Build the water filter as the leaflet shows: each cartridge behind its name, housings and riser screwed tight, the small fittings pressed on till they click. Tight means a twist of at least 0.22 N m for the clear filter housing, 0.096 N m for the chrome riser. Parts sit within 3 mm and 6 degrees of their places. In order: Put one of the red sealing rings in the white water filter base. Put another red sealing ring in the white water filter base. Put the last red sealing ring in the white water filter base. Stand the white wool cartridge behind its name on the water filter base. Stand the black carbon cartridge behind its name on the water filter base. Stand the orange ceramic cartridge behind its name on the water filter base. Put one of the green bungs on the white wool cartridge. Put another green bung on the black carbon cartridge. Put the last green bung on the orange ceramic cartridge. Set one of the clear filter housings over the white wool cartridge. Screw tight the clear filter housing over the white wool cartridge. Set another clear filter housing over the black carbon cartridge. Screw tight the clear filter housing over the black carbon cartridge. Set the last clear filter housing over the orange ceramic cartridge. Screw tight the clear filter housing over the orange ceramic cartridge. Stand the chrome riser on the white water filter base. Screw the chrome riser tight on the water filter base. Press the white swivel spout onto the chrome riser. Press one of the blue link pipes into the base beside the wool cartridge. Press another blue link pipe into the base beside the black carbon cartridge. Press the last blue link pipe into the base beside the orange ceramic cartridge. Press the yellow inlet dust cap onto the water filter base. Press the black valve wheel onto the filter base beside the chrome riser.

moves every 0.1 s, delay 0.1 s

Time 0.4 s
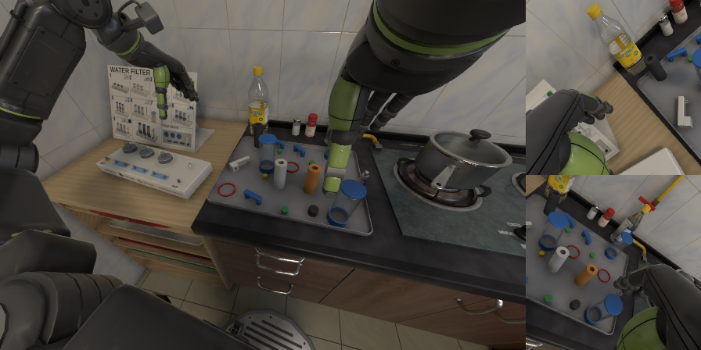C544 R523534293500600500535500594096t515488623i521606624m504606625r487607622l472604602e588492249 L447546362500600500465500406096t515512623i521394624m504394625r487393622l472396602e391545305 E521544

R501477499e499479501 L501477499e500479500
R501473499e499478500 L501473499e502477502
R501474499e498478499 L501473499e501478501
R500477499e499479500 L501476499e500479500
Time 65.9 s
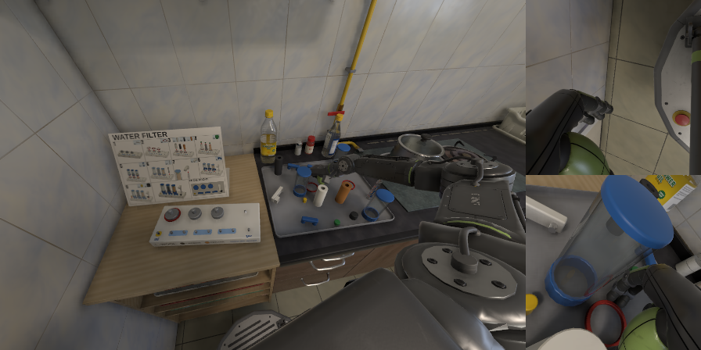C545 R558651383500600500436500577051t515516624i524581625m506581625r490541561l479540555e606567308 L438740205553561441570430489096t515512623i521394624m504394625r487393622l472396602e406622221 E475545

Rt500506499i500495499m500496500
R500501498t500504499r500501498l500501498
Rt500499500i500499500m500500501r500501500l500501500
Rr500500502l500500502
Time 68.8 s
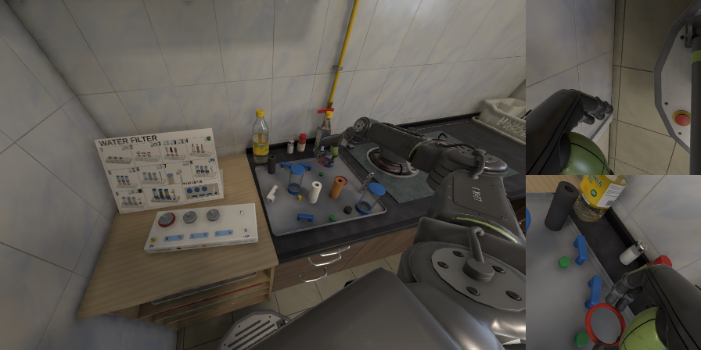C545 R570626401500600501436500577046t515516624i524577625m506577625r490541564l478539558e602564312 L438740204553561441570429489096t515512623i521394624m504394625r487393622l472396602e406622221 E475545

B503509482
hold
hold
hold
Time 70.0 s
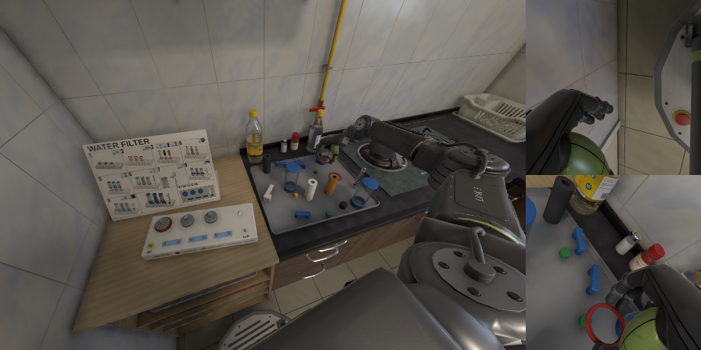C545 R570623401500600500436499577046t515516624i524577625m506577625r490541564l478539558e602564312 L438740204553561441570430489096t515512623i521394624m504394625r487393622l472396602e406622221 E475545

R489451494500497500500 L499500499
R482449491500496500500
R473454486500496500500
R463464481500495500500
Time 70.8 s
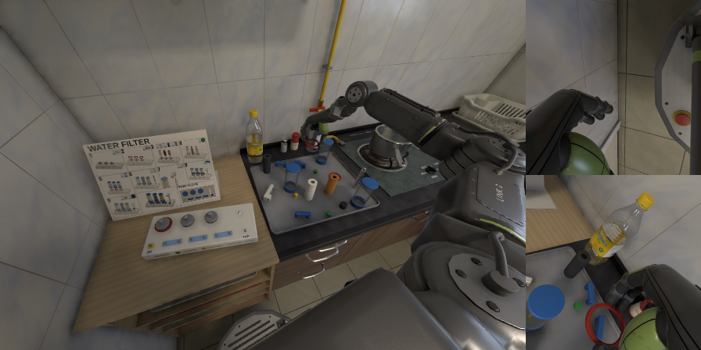C545 R543596388501600500427500568046t515516624i524577625m506577625r490541564l478539558e603557312 L438740204553561441570429489096t515512623i521394624m504394625r487393622l472396602e406622221 E475545

R450511475500496501500
R451514474500496501500
R451514474500496500500
R451514474500496500500
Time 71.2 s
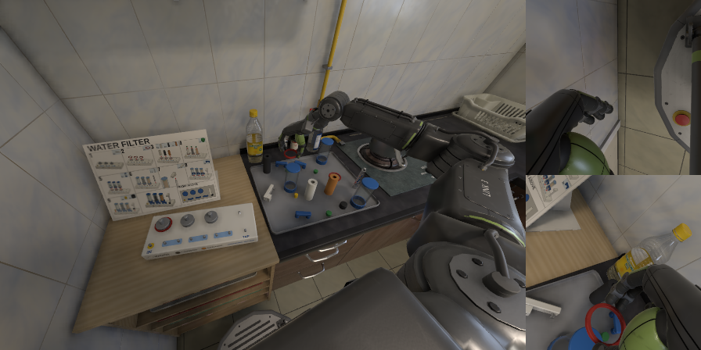C545 R522601378500600501423500564046t515516624i524577625m506577625r490541564l478539558e599559316 L438740204553561441570429489096t515512623i521394624m504394625r487393622l472396602e406622221 E475545

R451514474500496500500
R452514474500496500500e477506516
R452514474500496501500e476503516
R452514474500496501500e470507517
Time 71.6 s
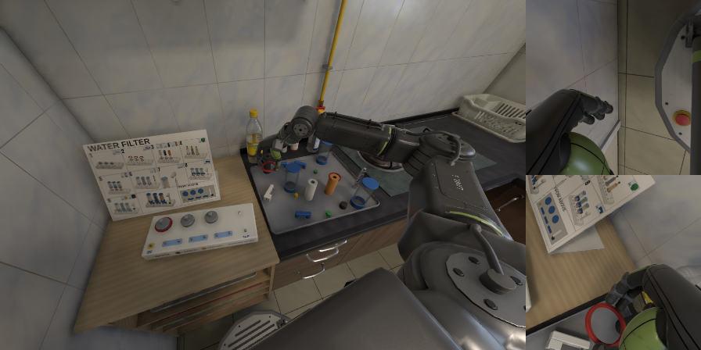C545 R501608367500600500419500559046t515516624i524577625m506577625r490541564l478539558e590561323 L438740204553561441570429489096t515512623i521394624m504394625r487393622l472396602e406622221 E475545

R451515474500496500500e467510517
R451514475500496500500
R452514475500497500500
R453514474501497500500
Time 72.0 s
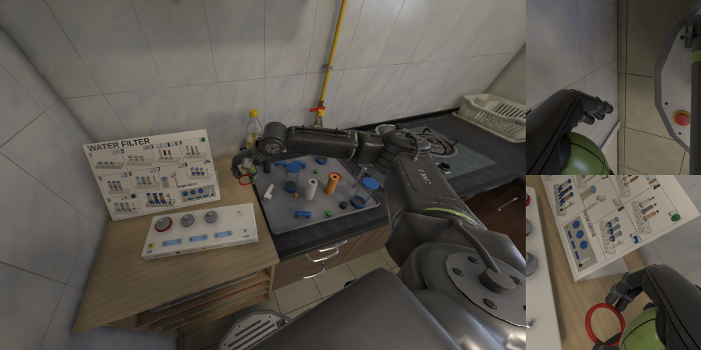C545 R480615357500600500416500555046t515516624i524577625m506577625r490541564l478539558e575565330 L439740204553561441570429489096t515512623i521394624m504394625r487393622l472396602e406621221 E475545

R453514474501497500500
R452515475500497500500e456510508
R452514475500497500500
R453514475501497501500
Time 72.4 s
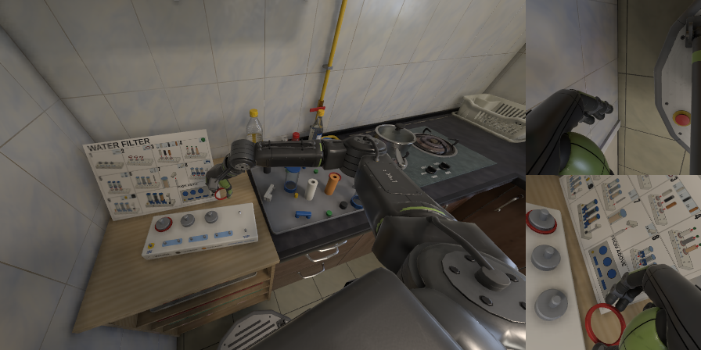C545 R459621347500600500414501551046t515516624i524577625m506577625r490541564l478539558e556570334 L439740204553561441570429489096t515512623i521394624m504394625r487393622l472396602e406621221 E475545

R453514475501497501500
R454514476501497500500
R457513477501498500500e454508493
R465511480500498501500e464505493
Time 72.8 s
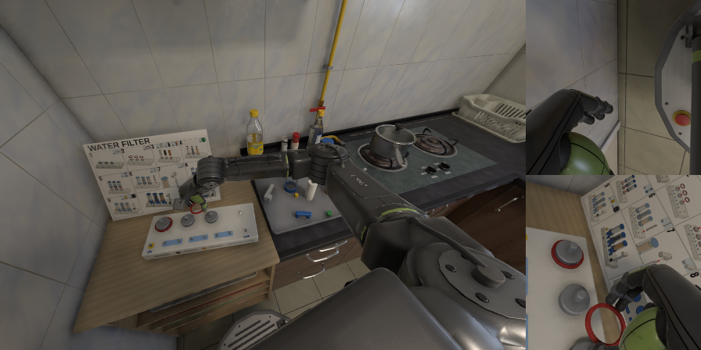C545 R439628337501600500412501548046t515516624i524577625m506577625r490541564l478539558e536575332 L439740204553561441570429489096t515512623i521394624m504394625r487393622l472396602e407622221 E475545

R474507485
R487503492
hold
hold
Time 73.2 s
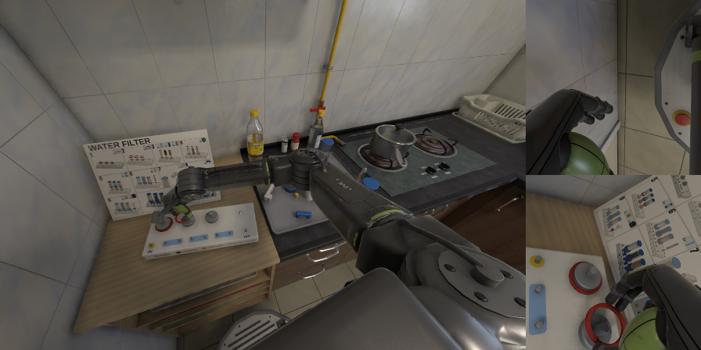C545 R432630333500600500412500547046t515516624i524577625m506577625r490541564l478539558e529577330 L439740204553561441570429489096t515512623i521394624m504394625r487393622l472396602e407622221 E475545

hold
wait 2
R502499500
R503500501
hold
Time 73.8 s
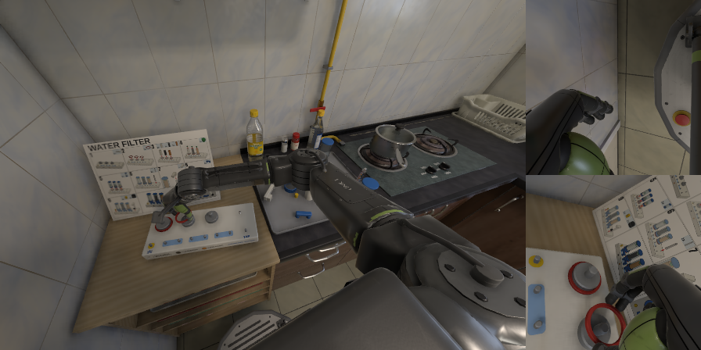C545 R432630334500600500412500547046t515516624i524577625m506577625r490541564l478539558e530577330 L439740204553561441570429489096t515512623i521394624m504394625r487393622l472396602e407622221 E475545

hold
hold
R501503500
R501507501
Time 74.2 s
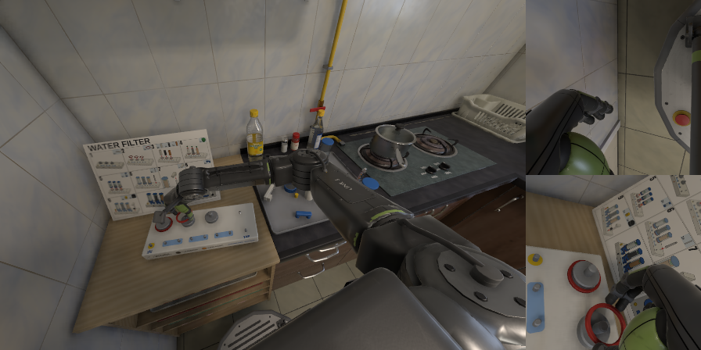C545 R432631334500600500412500547046t515516624i524577625m506577625r490541564l478539558e530577330 L439740204553561441570429489096t515512623i521394624m504394625r487393622l472396602e407622221 E475545

R501509501
R501509500
R502508499
R502505499501500500500
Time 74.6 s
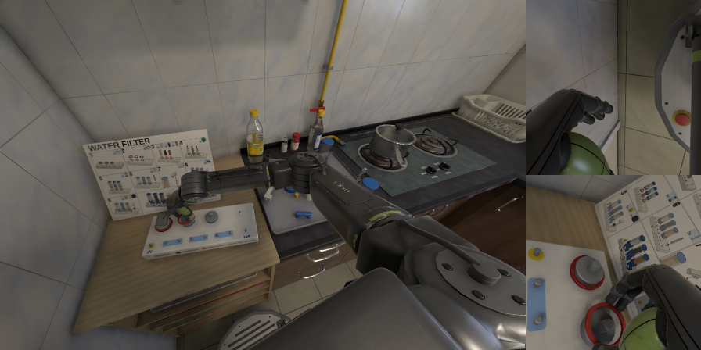C545 R432635334500600500412500547045t515516624i524576625m506577625r490541564l478539558e529579330 L439740204553561441570429489096t515512623i521394624m504394625r487393622l472396602e407622221 E475545

R501502500t500498500i500503500m500503500r500500502l501500502
hold
hold
Rr500499501
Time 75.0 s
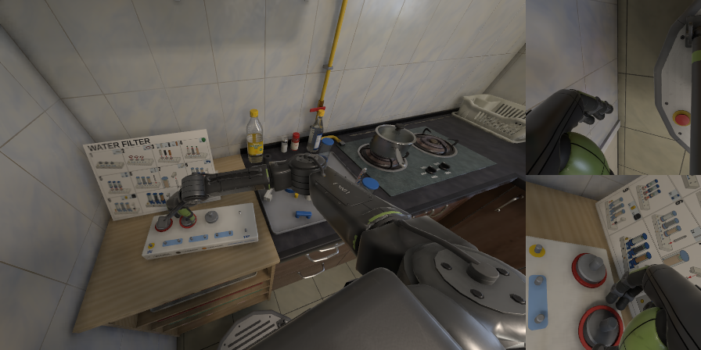C545 R432636334500600500412500547050t515515624i524579625m506580625r490541566l479539560e529580329 L439740204553561441570429489096t515512623i521394624m504394625r487393622l472396602e407622221 E475545

Rt500497500i500503500m500502500
R502500499
R502501499
R501503500
R501503500499500500500
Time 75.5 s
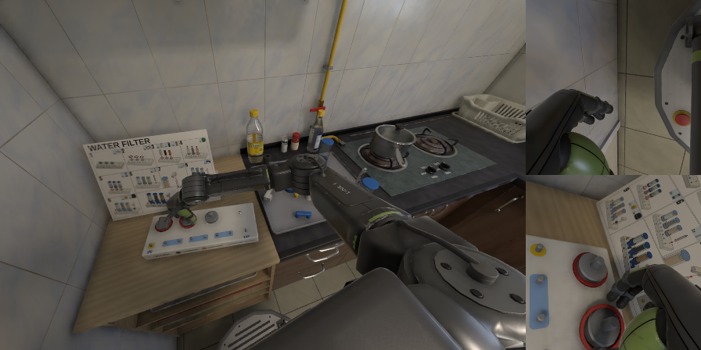C545 R432637334500600500412500547054t515512624i524582625m506581625r490540567l479539560e529580329 L439740204553561441570429489096t515512623i521394624m504394625r487393622l472396602e407622221 E475545

R501503499
R502502499
R502502499
R501503500
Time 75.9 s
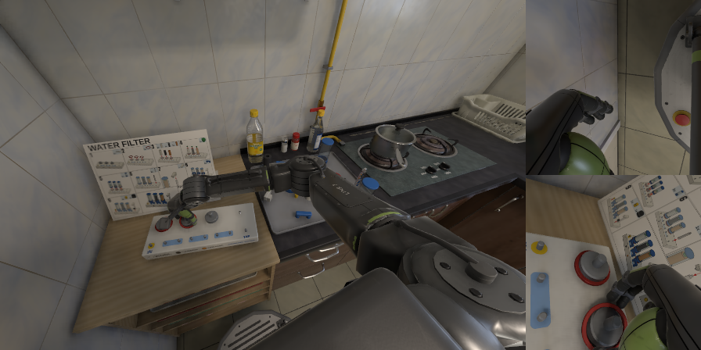C545 R432639334500600499412500547055t515512624i524582625m506581625r490540567l479539560e529581329 L439740204553561441570429489096t515512623i521394624m504394625r487393622l472396602e407622221 E475545

R501503500
R501502500
hold
hold
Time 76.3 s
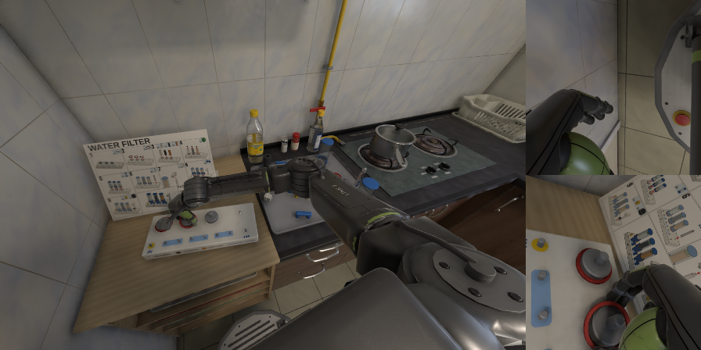C545 R432640334500600499412500547055t515512624i524582625m506581625r490540567l479539560e529582329 L439740204553561441570429489096t515512623i521394624m504394625r487393622l472396602e407622221 E475545

R501499499
hold
Rt500494500i500505500m500506500
Rt501488500i500510500m500510500
Rt501490500
Rt500496500
hold
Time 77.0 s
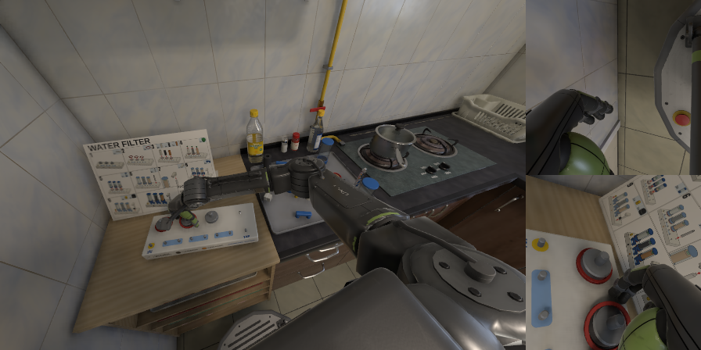C545 R432640334500600499412500547075t515502625i524591625m506591625r490540567l479539560e529582329 L439740204553561441570429489096t515512623i521394624m504394625r487393622l472396602e407622221 E475545

hold
R502500500
hold
hold
R501499499
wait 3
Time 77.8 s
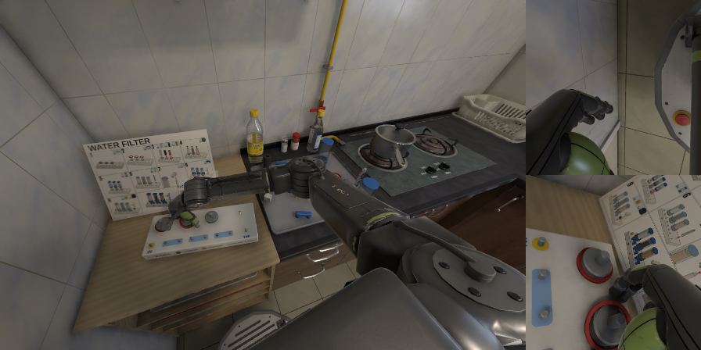C545 R432641334500600499412500547074t515502625i524591625m506591625r490540567l479539560e529582329 L439740204553561441570429489096t515512623i521394624m504394625r487393622l472396602e407622221 E475545

Rt500510500i500494500m500495500
hold
Rt500503500i500494500m500495500
Rt500503500i500495500m500495500
Rt500501500i500498500m500499500r500500499
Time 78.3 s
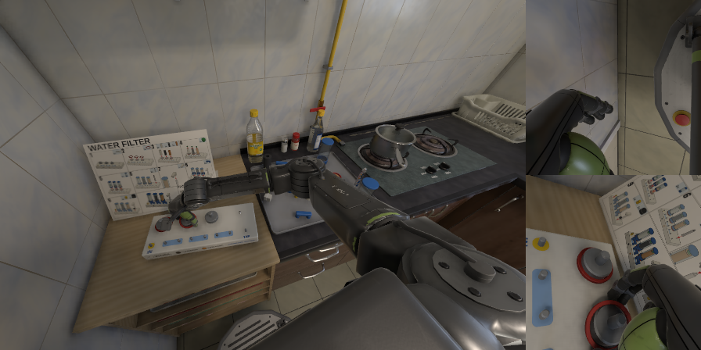C545 R432641334500600499412500547060t515510625i524584625m506585625r490540567l479539560e529582328 L439740204553561441570429489096t515512623i521394624m504394625r487393622l472396602e407622221 E475545

Rt500505500i500498501m500498500r500500498l500500498
Rt500500499i500499500r499500500l500500499
Rt500504500i500496500m500496500r500501499l500500499
Rt500504500m500496500r500500497l500500498
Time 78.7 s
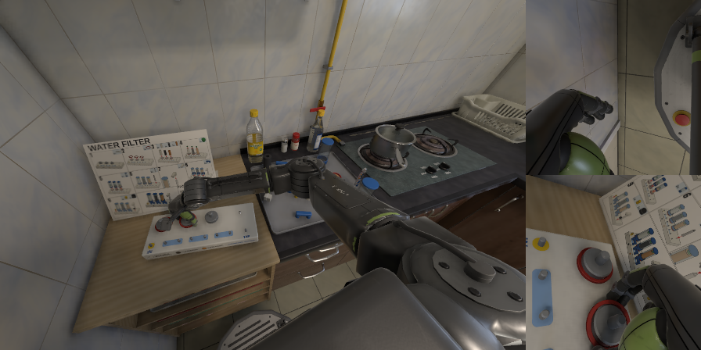C545 R432641334500600499412500547055t515513624i524582625m506583625r490540565l479539559e529582328 L439740204553561441570429489096t515512623i521394624m504394625r487393622l472396602e407622221 E475545

Rt500499500i501500500m500499500r500500501l500500501
Ri500501500
Rt500498500r500500502
Rm501499500
